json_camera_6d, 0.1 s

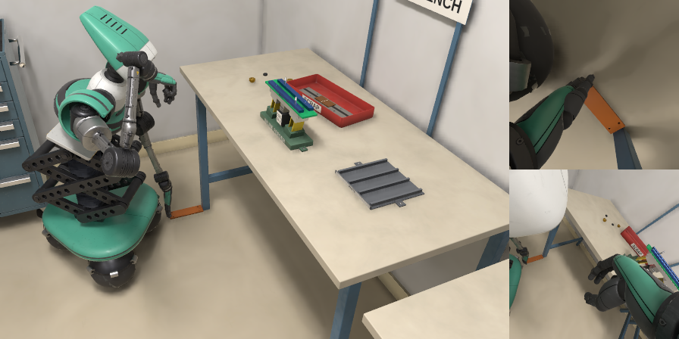R -324 -240 1672, -2 81 58, 64 -44 63, 25, tips 15 27 125, 24 66 126, 6 66 126, -10 40 66, -21 39 60. L -407 175 2601, 72 33 61, 58 -77 -27, 30, tips 56 -104 74, 26 -144 97, 4 -154 101, -17 -145 97, -40 -123 85. Base. Camera 1750, 2 -81 -58
{"right": {"position": [-0.324, -0.240, 1.672], "rotation": [-0.768, -0.382, 0.514, 0.640, -0.439, 0.631], "gripper": 0.025, "thumb": [0.015, 0.027, 0.125], "index": [0.024, 0.066, 0.126], "middle": [0.006, 0.066, 0.126], "ring": [-0.010, 0.040, 0.066], "little": [-0.021, 0.039, 0.060]}, "left": {"position": [-0.407, 0.175, 2.601], "rotation": [-0.375, -0.548, 0.748, 0.581, -0.767, -0.271], "gripper": 0.030, "thumb": [0.056, -0.104, 0.074], "index": [0.026, -0.144, 0.097], "middle": [0.004, -0.154, 0.101], "ring": [-0.017, -0.145, 0.097], "little": [-0.040, -0.123, 0.085]}, "base": [0.000, 0.000, 0.000]}

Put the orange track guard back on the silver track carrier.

{"right": {"position": [-0.324, -0.240, 1.672], "rotation": [-0.768, -0.382, 0.514, 0.640, -0.439, 0.631], "gripper": 0.025, "thumb": [0.015, 0.026, 0.125], "index": [0.024, 0.066, 0.126], "middle": [0.006, 0.066, 0.126], "ring": [-0.010, 0.040, 0.066], "little": [-0.021, 0.039, 0.060]}, "left": {"position": [-0.406, 0.174, 2.601], "rotation": [-0.375, -0.548, 0.748, 0.579, -0.768, -0.273], "gripper": 0.028, "thumb": [0.055, -0.104, 0.074], "index": [0.026, -0.144, 0.097], "middle": [0.004, -0.152, 0.104], "ring": [-0.017, -0.145, 0.097], "little": [-0.040, -0.123, 0.085]}, "base": [0.000, 0.000, 0.000]}
